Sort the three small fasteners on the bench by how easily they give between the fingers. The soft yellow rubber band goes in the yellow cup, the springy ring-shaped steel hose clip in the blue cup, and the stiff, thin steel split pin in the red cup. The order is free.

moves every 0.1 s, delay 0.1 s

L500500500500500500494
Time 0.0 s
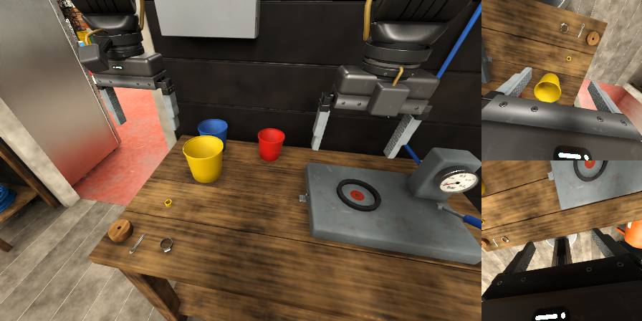C539 R550555317500600500598500482110e597489276 L454555338500600500402500518110e409483292

L499506501
L497515503500500500481
L495529505
L492542508500500500483
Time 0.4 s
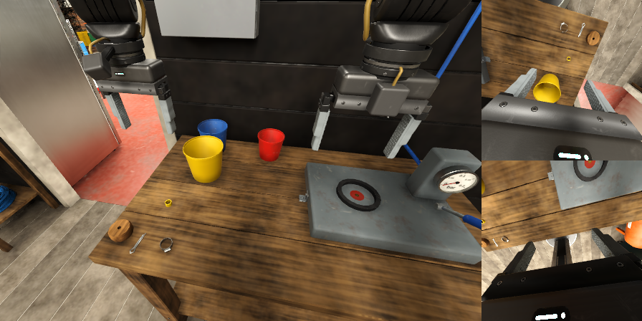C539 R550555317500600500598500482110e597489276 L454558339500600500402500518091e408484293

L491551510e486524522
L490556510500500500485e485532527
L491556510e484536528
L491557510500500500486e486537527
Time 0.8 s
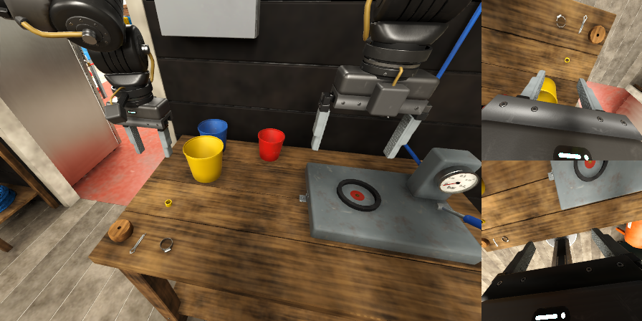C539 R550555317500600500598500482110e597488276 L450579342500600500402500519062e403494302

L491555510e488538526
L490556509500500500497e488541525
L491555509e490541522
L492553509e490541519
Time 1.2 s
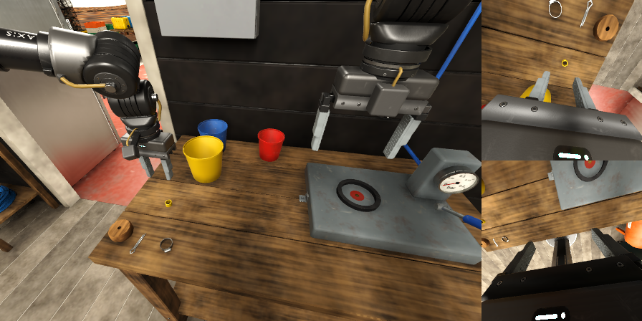C539 R550555317500600500598500482110e597489276 L446602346500600499402500518046e398510313

L494543506e493535515
L496532504
L498519502
hold
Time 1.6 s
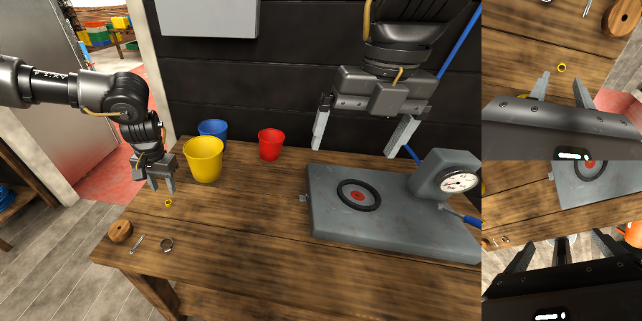C539 R550555317500600500598500482110e597489275 L444618348500600499402500519046e396524320

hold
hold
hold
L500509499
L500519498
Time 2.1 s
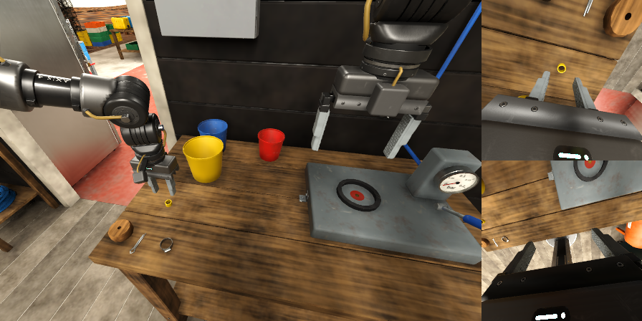C539 R550555317500600500598500482110e597489276 L444619349500600500402500518046e395525320

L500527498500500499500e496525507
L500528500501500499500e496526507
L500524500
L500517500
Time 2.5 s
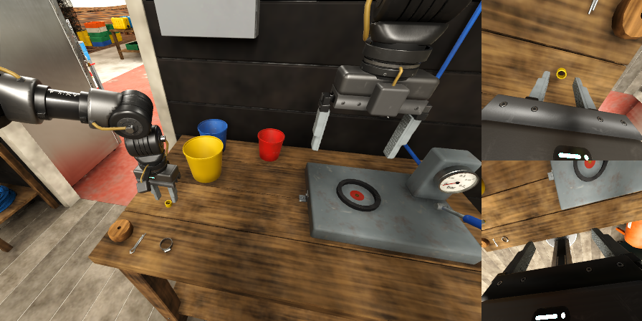C539 R550555317500600500598500482110e597489276 L444628348500600500402500518046e394533323

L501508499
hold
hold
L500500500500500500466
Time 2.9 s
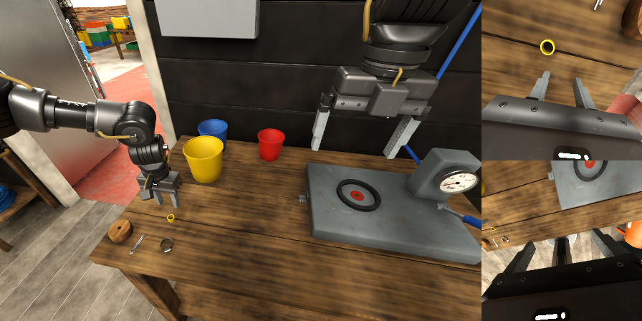C539 R550555317500600500598500482110e597489276 L444632348500600500402500518046e395536324

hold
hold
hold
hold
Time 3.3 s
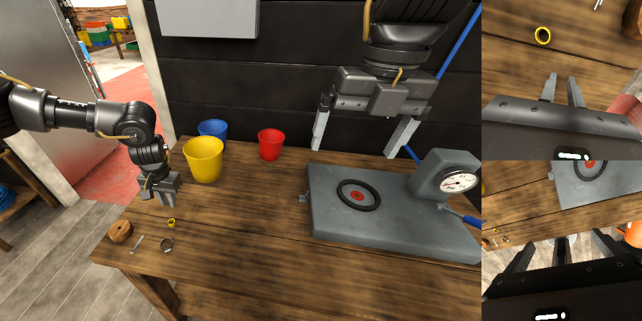C539 R550555317500600500598500482110e597489276 L444632348500600500402500518015e395536324

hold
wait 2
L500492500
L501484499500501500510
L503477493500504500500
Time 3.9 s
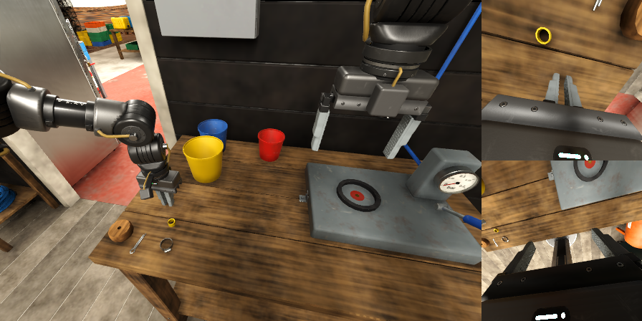C539 R550555317500600500598500482110e597489276 L444631348500600500402500519012e395536323

L506475486500508500525
L510476479500513500500
L512479475500516501510
L513484473499517501500
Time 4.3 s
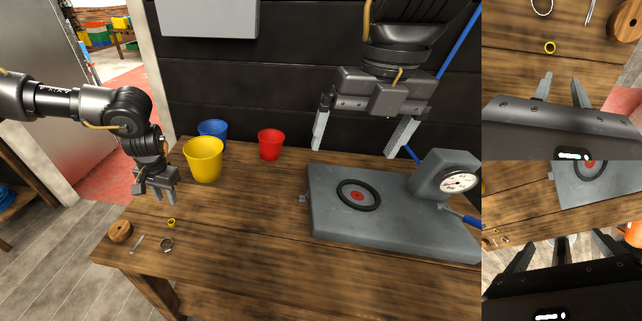C539 R550555317500600500598500482110e597489276 L447622343501600501404501528037e394530321

L513489473499516501500
L510497479499512500500e506492500
L507502485500508500500
L503504493
